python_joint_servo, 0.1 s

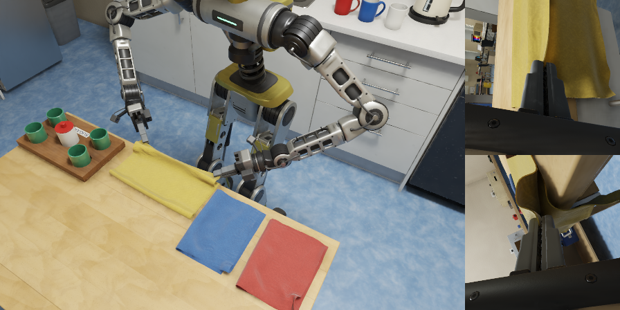R joints 46 62 -101 100 -143 -25 107, 385 -143 823, 45 84 -30, -22 -22 -95, 2. L joints -20 53 -32 114 20 7 -76, 340 153 823, 69 -66 -30, -28 14 -95, 2. Torso joints 448. Base. Camera 886 656 1691, -54 -44 -72, -64 77 1
right.servo_j([0.799, 1.083, -1.760, 1.744, -2.487, -0.440, 1.863])
right.gripper.move(0.002)
left.servo_j([-0.353, 0.931, -0.564, 1.985, 0.353, 0.116, -1.322])
left.gripper.move(0.002)
torso.move(0.448)
base.move(0.000, 0.000, 0.000)

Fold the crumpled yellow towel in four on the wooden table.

right.servo_j([0.808, 1.127, -1.718, 1.845, -2.391, -0.312, 1.890])
right.gripper.move(0.000)
left.servo_j([-0.413, 0.904, -0.468, 2.077, 0.404, -0.018, -1.281])
left.gripper.move(0.000)
